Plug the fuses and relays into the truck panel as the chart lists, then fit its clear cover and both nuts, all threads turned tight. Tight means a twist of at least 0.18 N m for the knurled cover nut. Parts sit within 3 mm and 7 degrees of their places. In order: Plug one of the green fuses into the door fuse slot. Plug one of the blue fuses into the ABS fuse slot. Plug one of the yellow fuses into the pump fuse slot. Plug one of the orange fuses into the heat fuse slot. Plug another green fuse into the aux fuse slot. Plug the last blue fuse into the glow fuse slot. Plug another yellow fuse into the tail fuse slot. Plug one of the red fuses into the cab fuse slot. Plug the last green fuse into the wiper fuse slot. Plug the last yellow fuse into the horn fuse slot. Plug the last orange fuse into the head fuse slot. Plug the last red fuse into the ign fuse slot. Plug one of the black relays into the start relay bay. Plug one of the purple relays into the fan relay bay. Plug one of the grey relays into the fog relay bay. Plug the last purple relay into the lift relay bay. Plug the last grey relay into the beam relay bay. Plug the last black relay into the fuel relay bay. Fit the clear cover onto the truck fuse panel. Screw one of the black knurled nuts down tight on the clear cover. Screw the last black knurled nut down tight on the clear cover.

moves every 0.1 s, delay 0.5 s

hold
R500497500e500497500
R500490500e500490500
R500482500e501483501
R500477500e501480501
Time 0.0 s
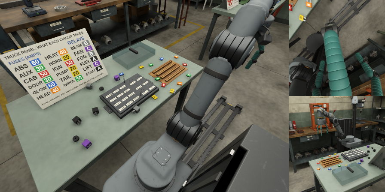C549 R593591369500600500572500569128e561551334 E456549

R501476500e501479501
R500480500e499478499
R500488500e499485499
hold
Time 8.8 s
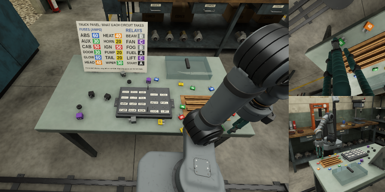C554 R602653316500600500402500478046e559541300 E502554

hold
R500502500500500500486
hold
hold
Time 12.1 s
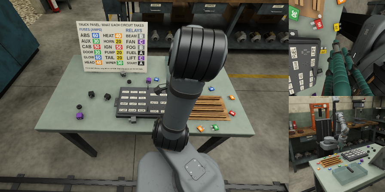C554 R534643319500591459586479454032e525542302 E502554

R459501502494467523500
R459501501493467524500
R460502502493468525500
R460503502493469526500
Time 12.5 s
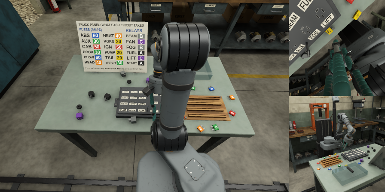C554 R517643320500586449600504507032e521544309 E502554

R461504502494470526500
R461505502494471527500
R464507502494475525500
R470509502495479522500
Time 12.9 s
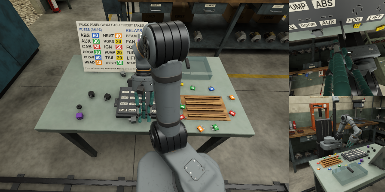C554 R500643321500581441577537551032e513547318 E502554

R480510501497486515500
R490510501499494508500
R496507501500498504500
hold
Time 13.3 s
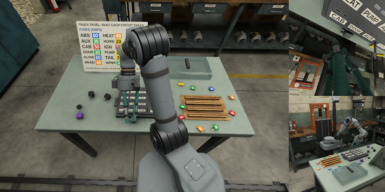C554 R483644321500574433529564571032e504554327 E502554

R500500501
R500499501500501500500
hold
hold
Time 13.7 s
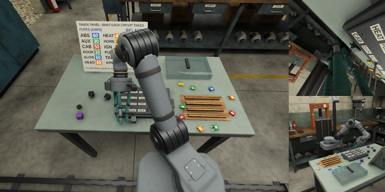C554 R475649322499571430503570571032e498560333 E502554

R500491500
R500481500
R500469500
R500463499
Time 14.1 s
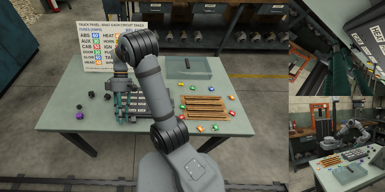C554 R475649322498571430503570571032e498560333 E502554

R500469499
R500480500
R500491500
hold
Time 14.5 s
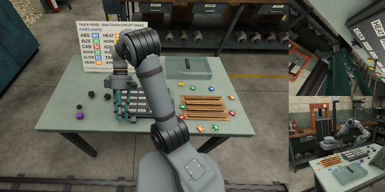C554 R475643322498571430503570571032e499558332 E502554

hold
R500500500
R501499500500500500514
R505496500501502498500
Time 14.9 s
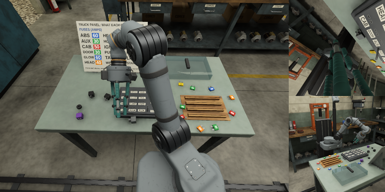C554 R475631322498572430503570571032e503554327 E502554

R512493500502505495500e506493490
R525492500504511490500
R537493499507516485500
R547495499508520483500
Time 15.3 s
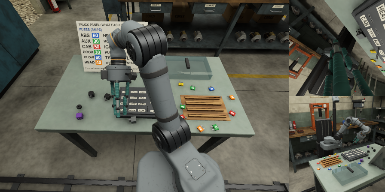C554 R475631322498571430503570571032e503554328 E502554

R551497499509522482500
R552499499509523481500
R552501499509523482500
R553502499509524483500
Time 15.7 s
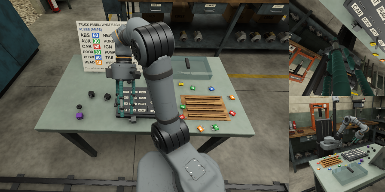C554 R483628322498574433519566573046e507551324 E502554

R553503499509525484500
R553504499509526485500
R552504500509526485500e508498475
R552505500509526486500
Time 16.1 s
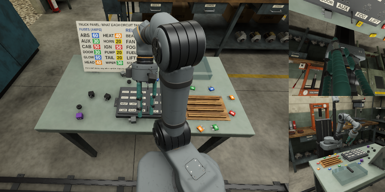C554 R504627321498583445558546567046e519544311 E502554

R552506499509527487500
R553507499509527489500
R553508499509527490500
R552509499509528491500e498501499
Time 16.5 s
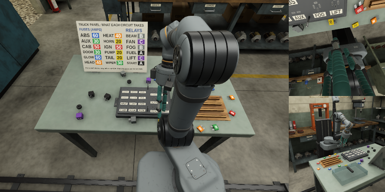C554 R527629320498591458587523543046e527541298 E502554

R552510499509528491500e496500508
R552512499509528492500e501499514
R553514499510528493500e510498517
R552517498510528495500e520499517
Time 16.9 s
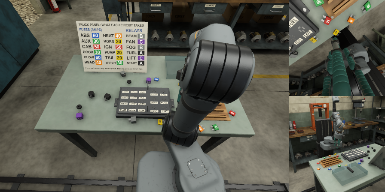C554 R549632319498596471600504506046e530541290 E502554

R550520498509528495500
R544524499508524496500
R536526500507519497500
R523522500504512498500
